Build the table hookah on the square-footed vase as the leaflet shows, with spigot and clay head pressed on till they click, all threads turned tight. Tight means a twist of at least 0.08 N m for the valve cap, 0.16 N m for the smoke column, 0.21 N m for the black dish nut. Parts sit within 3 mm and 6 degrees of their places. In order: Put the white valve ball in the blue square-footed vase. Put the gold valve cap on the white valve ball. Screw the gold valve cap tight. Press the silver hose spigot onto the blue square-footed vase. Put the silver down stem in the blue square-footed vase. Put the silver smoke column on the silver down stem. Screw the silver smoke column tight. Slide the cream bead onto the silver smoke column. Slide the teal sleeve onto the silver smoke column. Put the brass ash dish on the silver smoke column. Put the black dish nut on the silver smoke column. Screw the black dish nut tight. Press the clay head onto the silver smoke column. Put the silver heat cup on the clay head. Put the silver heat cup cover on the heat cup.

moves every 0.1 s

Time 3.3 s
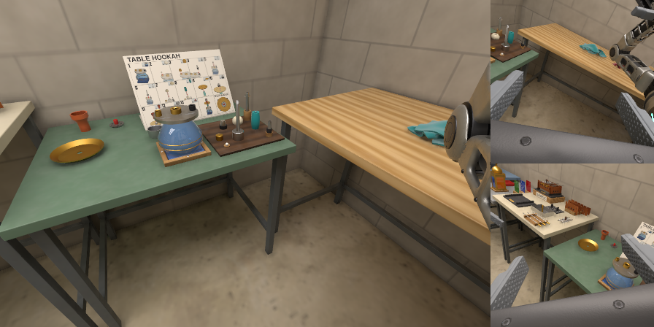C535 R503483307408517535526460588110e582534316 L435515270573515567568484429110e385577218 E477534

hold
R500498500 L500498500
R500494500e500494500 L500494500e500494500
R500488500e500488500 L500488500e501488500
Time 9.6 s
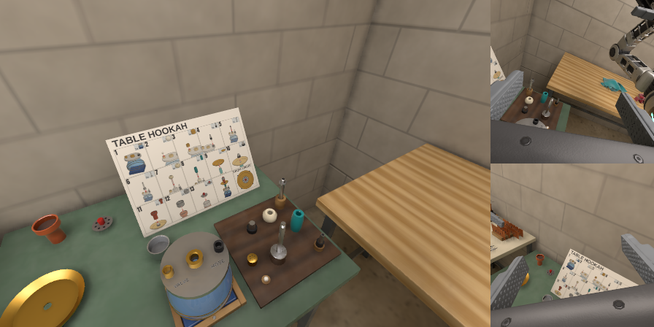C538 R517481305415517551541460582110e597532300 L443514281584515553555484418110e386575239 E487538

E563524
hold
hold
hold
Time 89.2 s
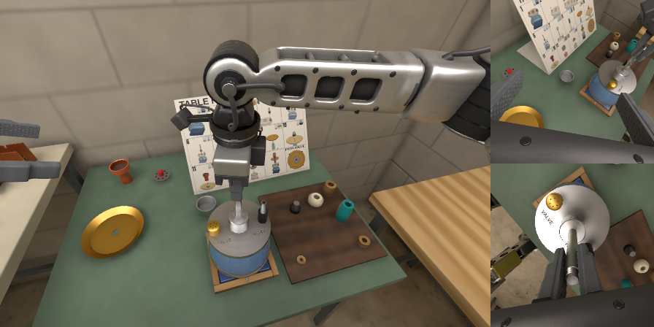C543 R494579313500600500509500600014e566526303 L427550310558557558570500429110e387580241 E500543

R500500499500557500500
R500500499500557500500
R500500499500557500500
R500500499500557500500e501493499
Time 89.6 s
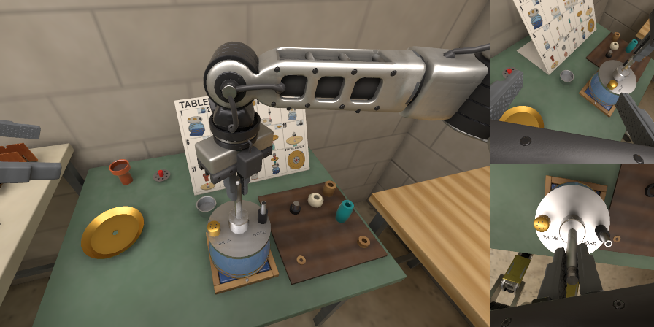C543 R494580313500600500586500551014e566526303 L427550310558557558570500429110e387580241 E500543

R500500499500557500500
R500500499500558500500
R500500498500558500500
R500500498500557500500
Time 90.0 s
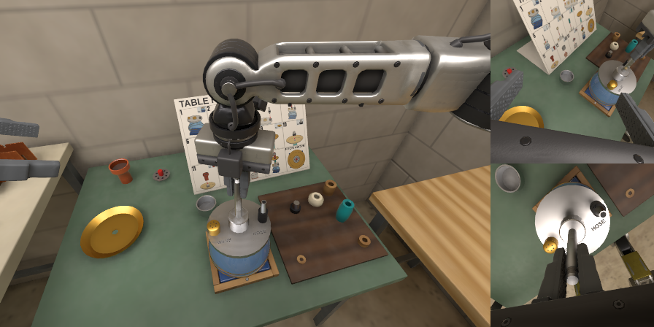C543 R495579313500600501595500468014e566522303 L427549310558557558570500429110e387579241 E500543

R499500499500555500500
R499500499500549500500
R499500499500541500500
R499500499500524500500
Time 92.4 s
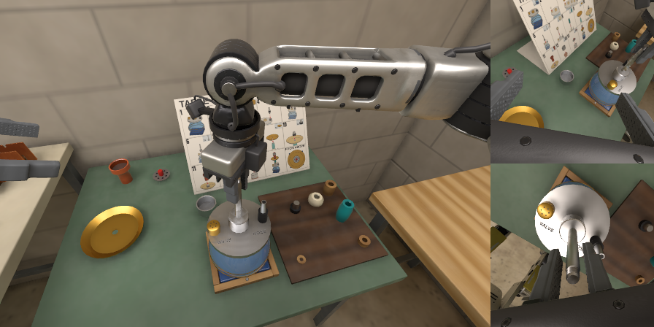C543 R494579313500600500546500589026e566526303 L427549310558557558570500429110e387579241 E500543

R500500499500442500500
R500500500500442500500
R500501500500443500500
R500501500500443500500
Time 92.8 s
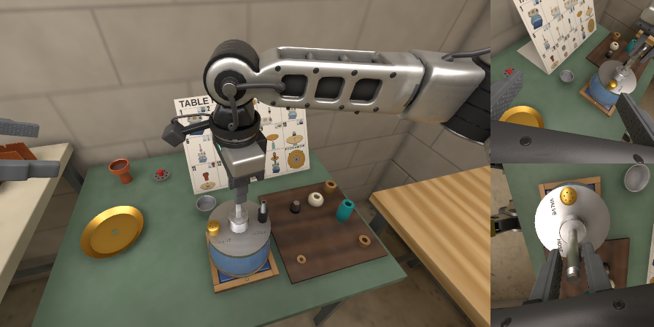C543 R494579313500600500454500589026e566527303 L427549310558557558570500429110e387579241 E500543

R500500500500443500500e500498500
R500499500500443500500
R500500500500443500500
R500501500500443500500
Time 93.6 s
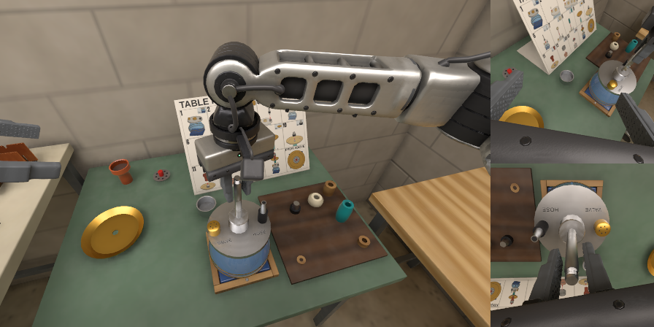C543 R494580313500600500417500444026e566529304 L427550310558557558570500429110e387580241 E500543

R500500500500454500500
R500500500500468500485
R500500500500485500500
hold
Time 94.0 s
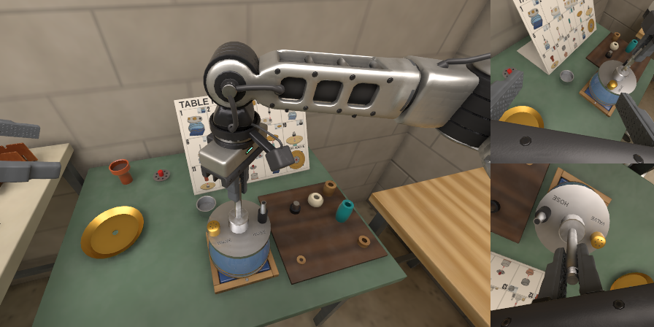C543 R495580313500600500444500417014e566529304 L427550310558557558570500429110e387580241 E500543

hold
R500500499500508500500
R500500499500523500500
R500500499500538500500
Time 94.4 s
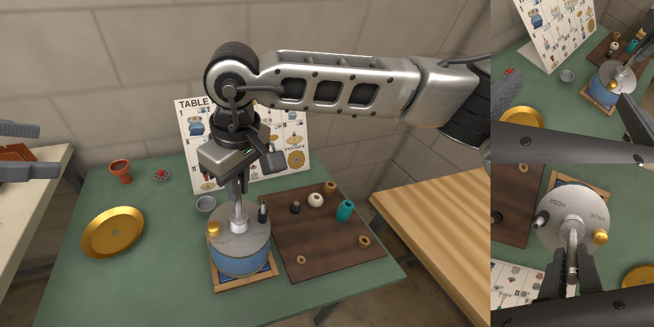C543 R495580313500600500427500431014e566529303 L427550310558557558570500429110e387580241 E500543

R500500499500549500500
R499500499500555500500
R500500499500556500500
R500500499500556500500
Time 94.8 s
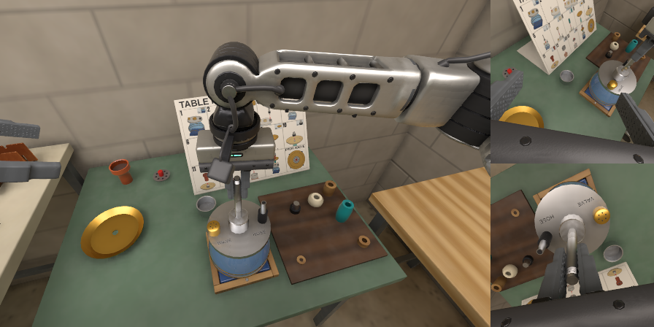C543 R495580313500600500400500503014e566529303 L427550310558557558570500429110e387580241 E500543

R500500499500557500500
R500500499500557500500e499496500
R500500499500556500500
R500500499500556500500
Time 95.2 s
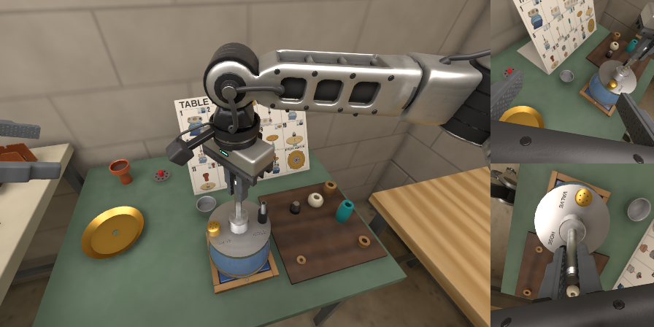C543 R495580313500600500427500568014e566528303 L427550310558557558570500429110e387580241 E500543

R500500499500556500500
R500500499500557500500
R500500499500557500500
R500500499500556500500
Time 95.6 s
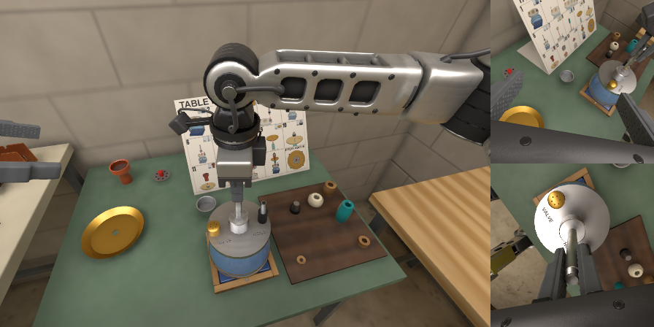C543 R494580313500600500511500599014e566527303 L427550310558557558570500429110e387580241 E500543

R500500499500556500500e499496500
R500500499500557500500
R500500499500557500500
R500500499500556500500
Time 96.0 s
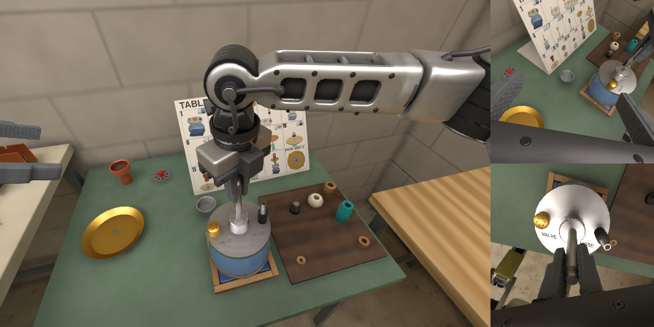C543 R495580313500600500580500560014e566526303 L427550310558557558570500429110e387580241 E500543

R500500499500556500500
R500500499500556500500e501493499
R500500499500556500500
R500500499500556500500
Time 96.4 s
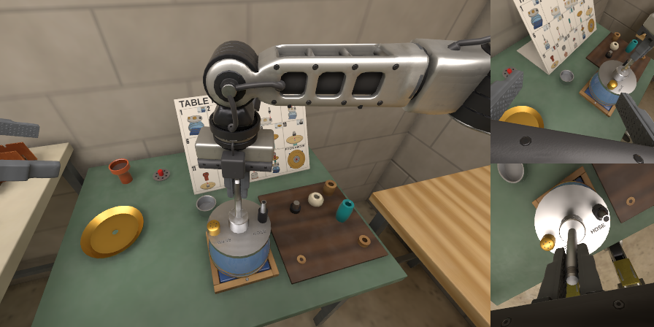C543 R495580313500600500598500482014e566523303 L427549310558557558570500429110e387580241 E500543

R500500499500556500500
R500500499500556500500
R500500499500556500500
R500500499500552500500
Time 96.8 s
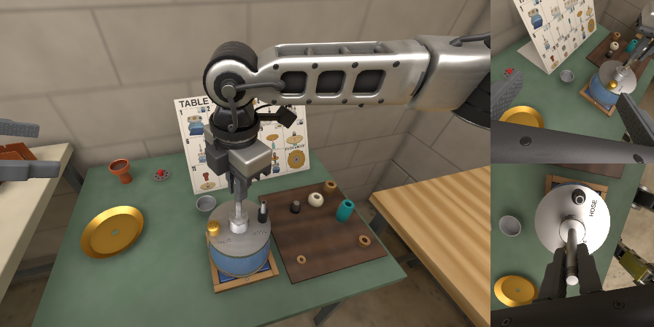C543 R495580313500600500554500416014e566522303 L427549310558557558570500429110e387580241 E500543

R500500499500545500500
R499500499500531500500
R499500499500514500500
R500500499500504500500
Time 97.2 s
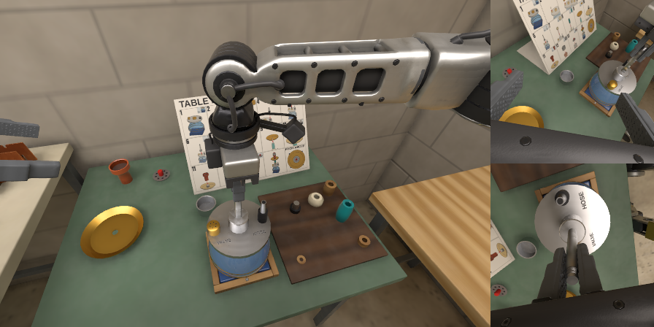C543 R495580313500600500519500402014e566521303 L427549310558557558570500429110e387580241 E500543

hold
hold
R499500499500499500512
hold
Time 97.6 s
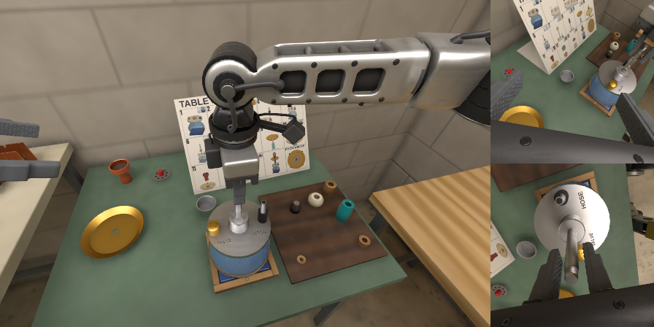C543 R494580313500600500519500402026e566521303 L427549310558557558570500429110e387580241 E500543

R500500500
hold
R500500501500491500500
R500500500500476500500
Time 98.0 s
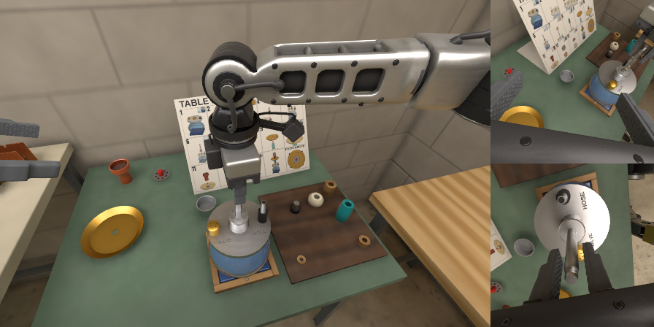C543 R494580313500600500529500404026e566521303 L427549310558557558570500429110e387580241 E500543

R500500500500461500500
R500500500500450500500
R500500500500444500500
R500500500500442500500
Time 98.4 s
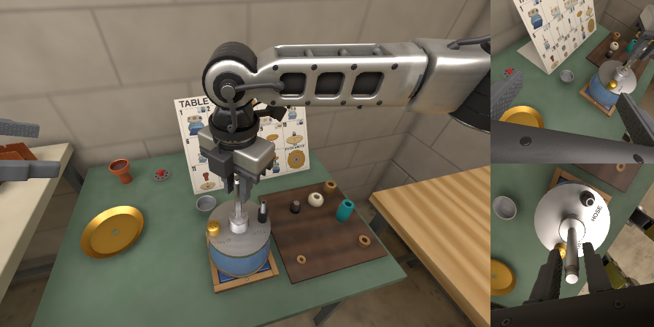C543 R494580313500600500586500449026e566523303 L427549310558557558570500429110e387580241 E500543

R500500500500442500500
R500500500500442500500
R500500500500441500500
R500500500500441500500
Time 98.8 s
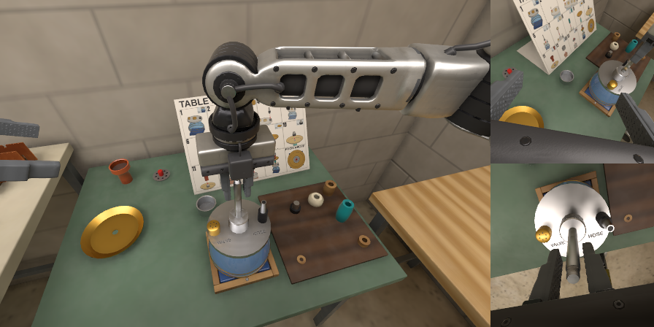C543 R494580313500600500597500522026e566525303 L427549310558557558570500429110e387580241 E500543

R500500500500442500500
R500500500500442500500
R500500500500442500500
R500500500500442500500
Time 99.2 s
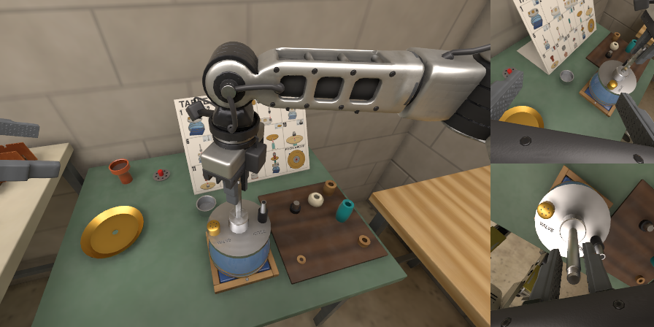C543 R494580313500600500546500589026e566526303 L427549310558557558570500429110e387580241 E500543

R500500500500442500500
R500500500500442500500
R500500500500442500500
R500500500500442500500
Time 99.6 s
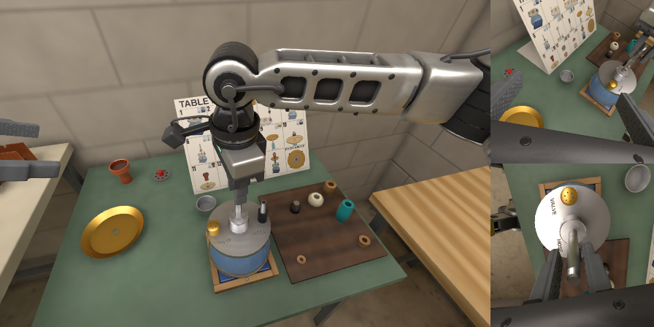C543 R494580313500600500453500588026e566527304 L427549310558557558570500429110e387580241 E500543

R500500500499442500500
R500500500499442500500
R500500500500442500500e500498500
R500500500500441500500
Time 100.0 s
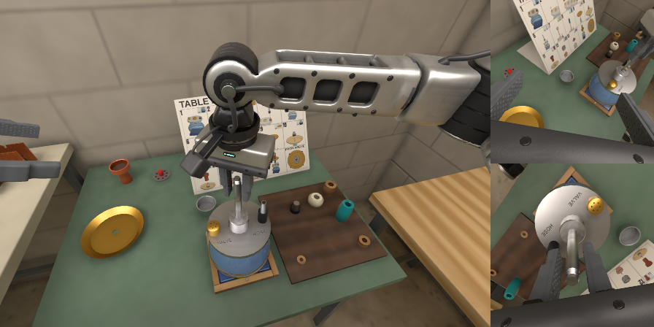C543 R494580313500600500402500522026e566528304 L427550310558557558570500429110e387580241 E500543

R500500500500441500500
R500500500500442500500
R500500500500442500500
R500500500500442500500
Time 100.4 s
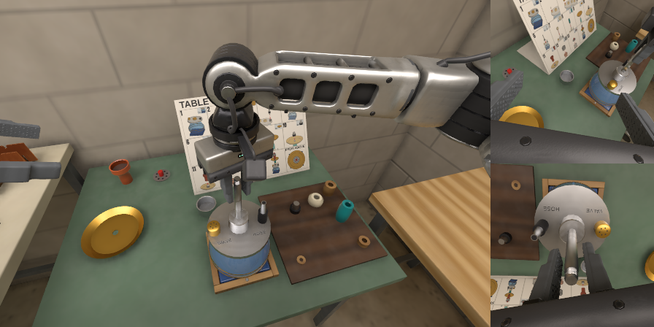C543 R494580313500600500420500440026e566529304 L427550310558557558570500429110e387580241 E500543

R500500500500446500500
R500500500500453500500
R500500500500467500475
R500500500500485500500
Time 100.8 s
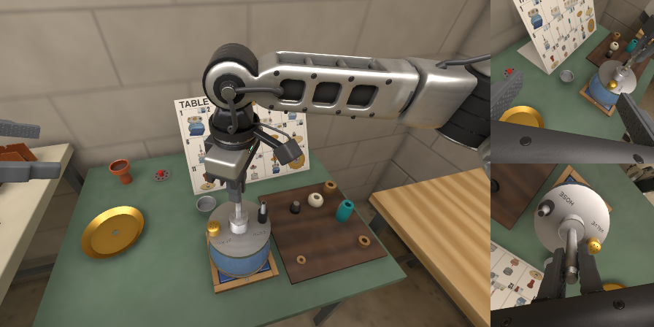C543 R494580313500600500467500406013e566529304 L427550310558557558570500429110e387580241 E500543

hold
R500500499
R500500499500508500500
R500500499500523500500
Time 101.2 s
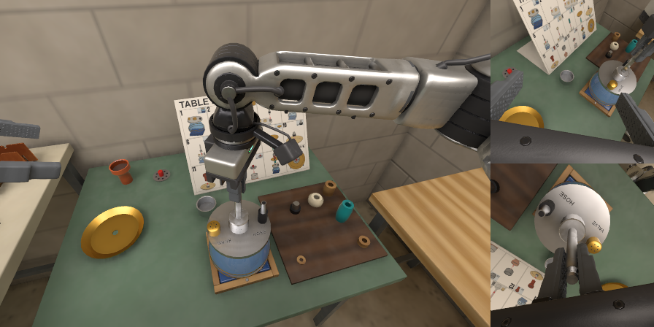C543 R495580313500600500460500408014e566529304 L427550310558557558570500429110e387580241 E500543

R500500499500538500500
R500500499500548500500
R500500499500553500500
R500500499500555500500
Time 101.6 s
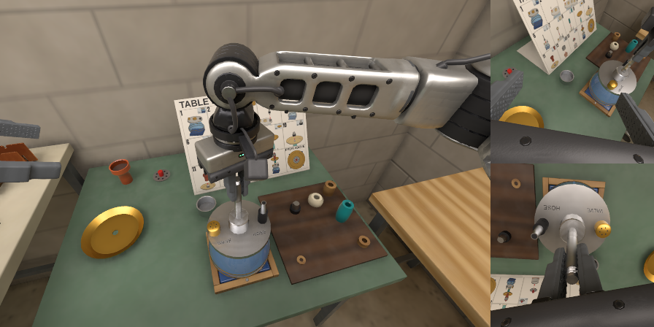C543 R495580313500600500410500457014e566529304 L427550310558557558570500429110e387580241 E500543

R500500499500555500500
R500500499500555500500
R500500499500555500500e499496500
R500500499500555500500
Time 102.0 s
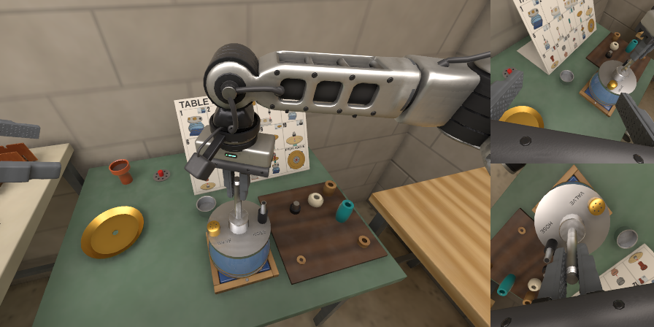C543 R495580313500600500407500536014e566529303 L427550310558557558570500429110e387580241 E500543

R500500499500555500500
R500500499500555500500
R499500499500555500500
R499500499500554500500
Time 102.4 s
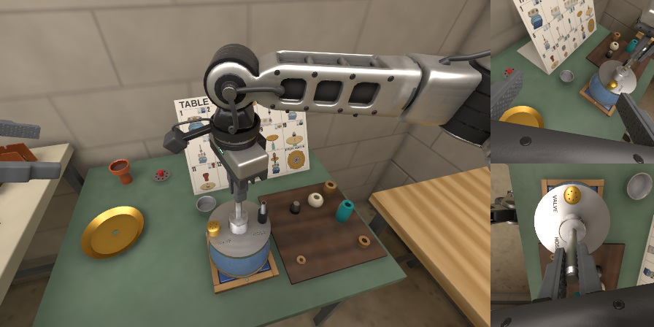C543 R495580313500600500462500592014e566528303 L427550310558557558570500429110e387580241 E500543

R499500499500554500500
R499500499500555500500
R499500499500555500500e499496500
R500500499500555500500
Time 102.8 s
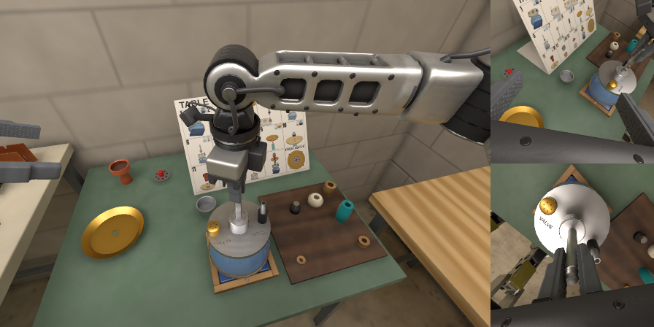C543 R495581313500600500540500591014e566527303 L427550310558557558570500429110e387580241 E500543

R499500499500554500500
R499500500500554500500
R499500500500555500500
R500500500500555500500
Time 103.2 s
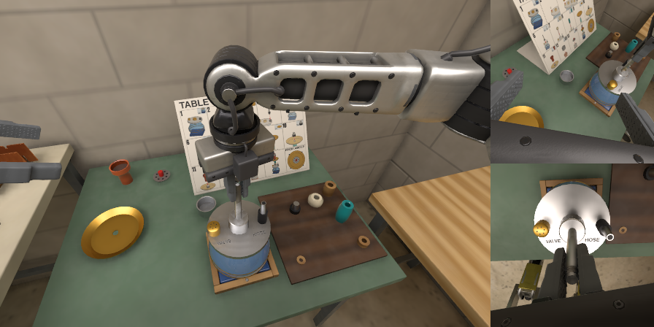C543 R494581313500600500594500534014e566526303 L427550310558557558570500429110e387580241 E500543

R500500500500555500500e501493499
R500500500500555500500
R500500500500555500500
R500500500500555500500
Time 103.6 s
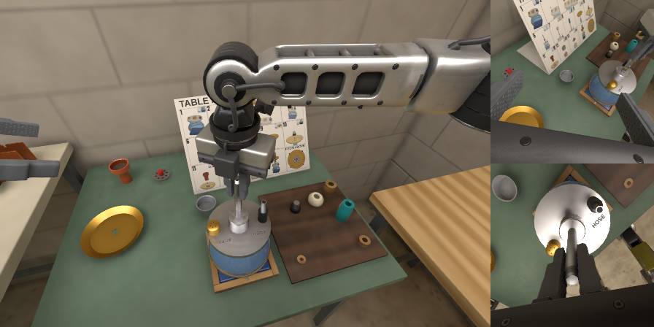C543 R495580313500600500589500455014e566523303 L427549310558557558570500429110e387579241 E500543

R500500500500551500500
R500500500500544500500
R500500500500531500500
R500500500500515500500
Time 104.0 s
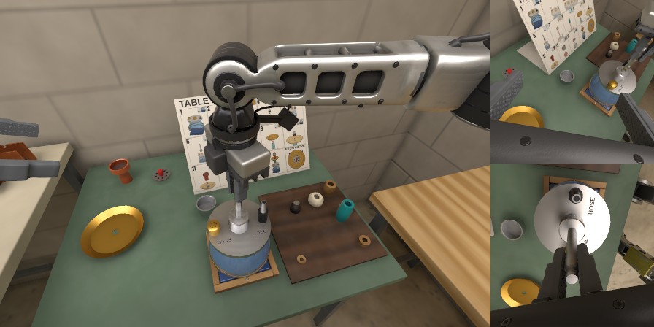C543 R494580313500600500554500416014e566522303 L427549310558557558570500429110e387579241 E500543

hold
hold
R500500500500501500515
hold
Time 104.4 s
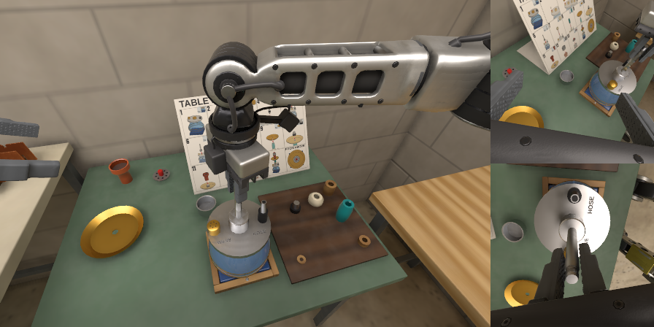C543 R494580313500600500552500415029e566522303 L427549310558557558570500429110e387579241 E500543

hold
hold
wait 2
R501488500
R501476500
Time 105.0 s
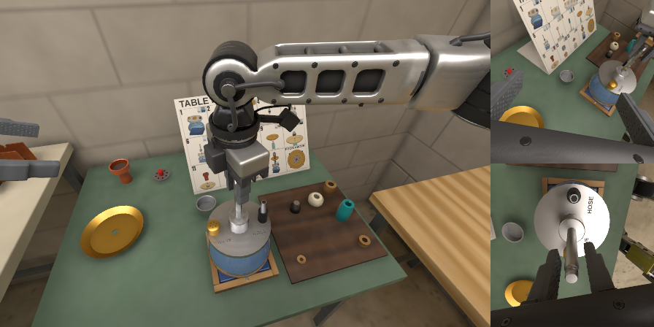C543 R494578313500600500552500414029e566521303 L427549310558557558570500429110e387579241 E500543

R501465500500499500500
R501461501500496500530
R501472501499487502500
R500488500499476505500
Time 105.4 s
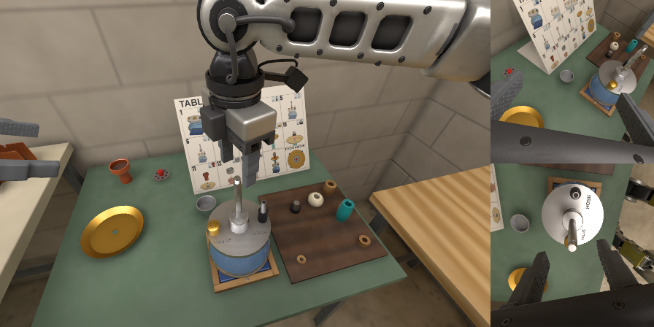C543 R495564313499600500559501419059e567515302 L427549310558557558570500429110e387579241 E500543

R499497500499467508500
R499499499500461509500
R499500499501459510500
R498501500503459511500
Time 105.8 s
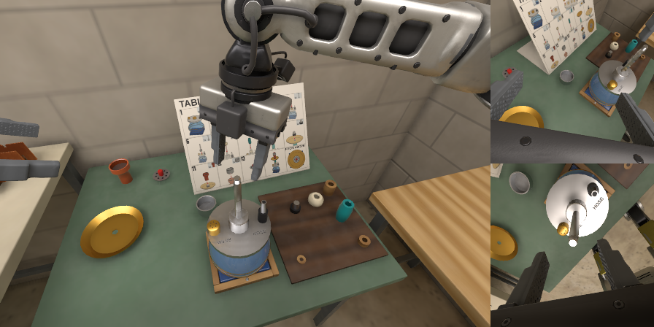C543 R495563313489599496589508454059e571520302 L427549310558557558570500429110e387579241 E500543

R498503500504459511500
R499505499505460511500
R499507499507460512500
R499509500508460512500
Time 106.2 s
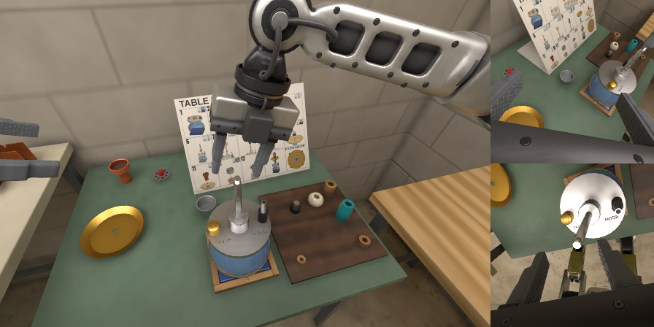C543 R494565313474596492594527521059e577527301 L427549310558557558570500429110e387579241 E500543

R499511500509460513500
R499512500510461513500
R499513500512462514500
R498515499513462514500
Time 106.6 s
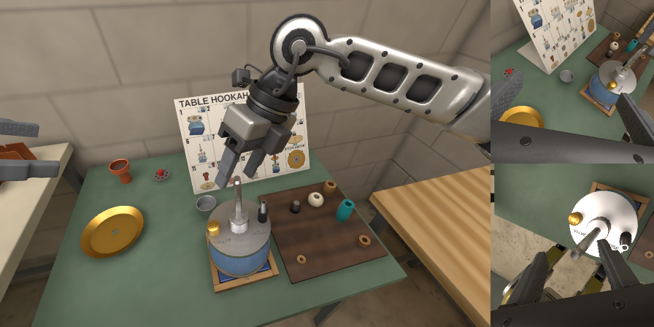C543 R493570313462592487560535572059e581537299 L427549310558557558570500429110e387579241 E500543

R498517499514462514500
R499518500515463515500
R499519500516464516500
R499519500517466516500
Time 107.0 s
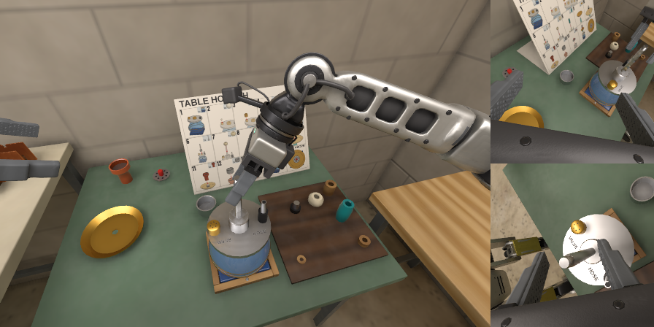C543 R493578313451585483505523597059e585547296 L427549310558557558570500429110e387579241 E500543

R499518500517470514500
R500518500515475512500
R500526499509484507500
R500535500504494503500
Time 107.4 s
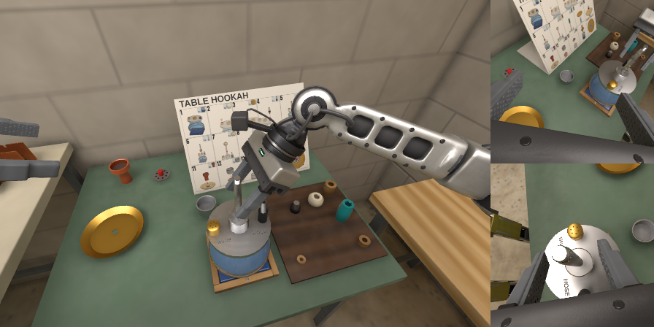C543 R493587313443580480468501595059e587555292 L427549310558557558570500429110e387579241 E500543

R500536500
R501530500500500500500
R501522500
R500515500
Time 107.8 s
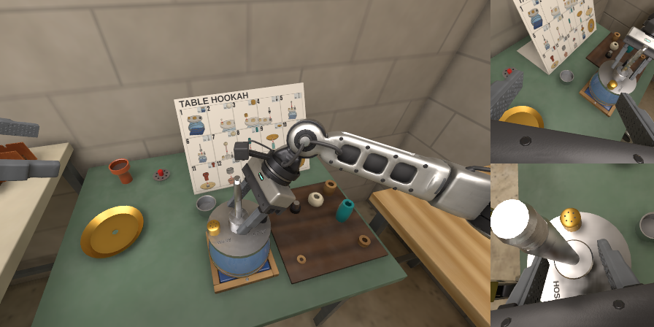C543 R493600313443580480467500594059e587561289 L427549310558557558570500429110e387579241 E500543

R500508500
R500503500500500500477
hold
hold
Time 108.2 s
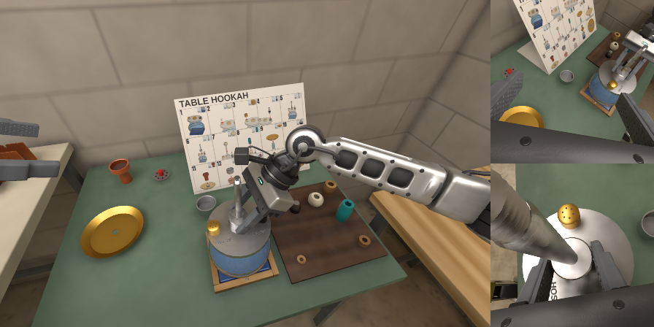C543 R493602313443580480467500594044e587562289 L427549310558557558570500429110e387579241 E500543

hold
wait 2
R500500500500505500500
R500500500500510500500
R500499501500513500500
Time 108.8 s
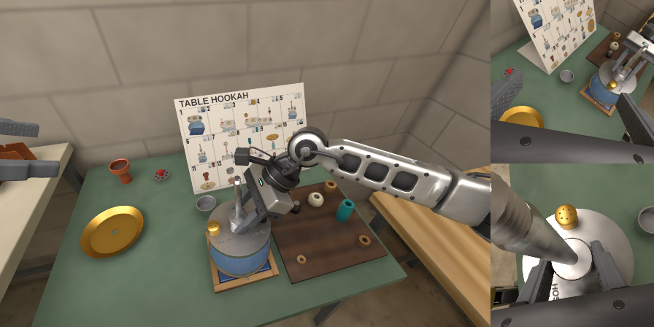C543 R493602313442580484473500596044e588562288 L427549310558557558570500429110e387579241 E500543

R500499501500514500500
R499499501500515500500e508497496
R500499501499513500500
R500499501500509500500
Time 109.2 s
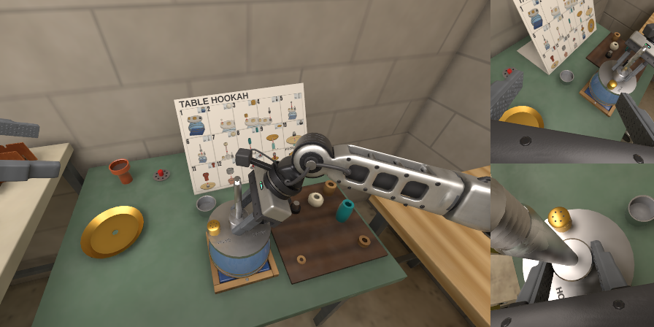C543 R493602313440580495492500600044e591561287 L427550310558557558570500429110e387580241 E500543

hold
hold
hold
R500500500500501500514
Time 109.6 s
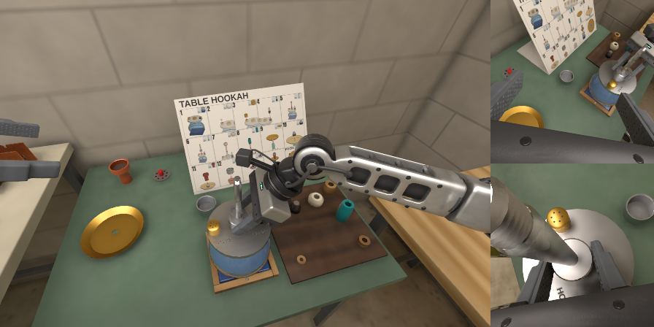C543 R493602313440580496494500600049e592561286 L427550310558557558570500429110e387580241 E500543

hold
R501500500
hold
hold
hold
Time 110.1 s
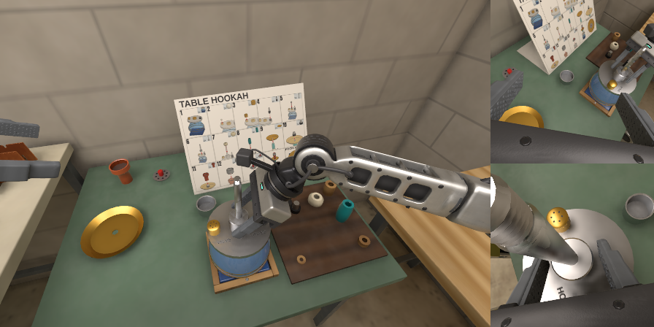C543 R493602313440580497494500600058e592561286 L427550310558557558570500429110e387580241 E500543

R509495500497509496500
R519491501495520492500
R529491501495527489500
R536496501495530489500
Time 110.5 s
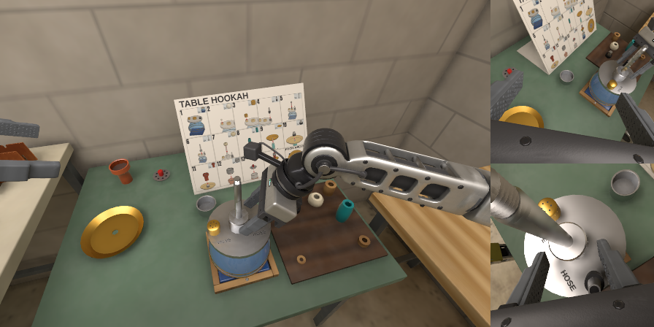C543 R498599313446584504514504599058e596558285 L427550310558557558570500429110e387580241 E500543

R541502502496532490500
R543507505497533491507
R544512509498534492500
R544515513499534494500
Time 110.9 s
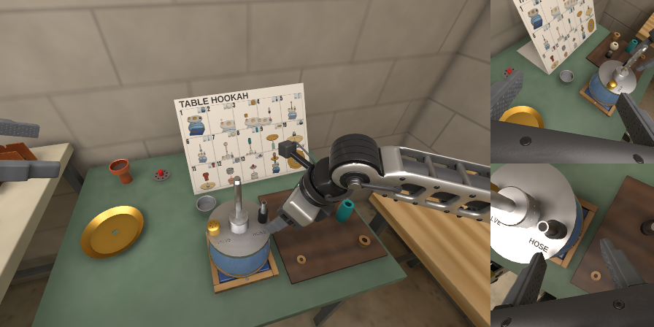C543 R516601315465591521558504581065e604556279 L427549310558557558570500429110e387580241 E500543

R542519518501534495500
R539521523503534495500
R536523528505534496500
R533523532507534498500
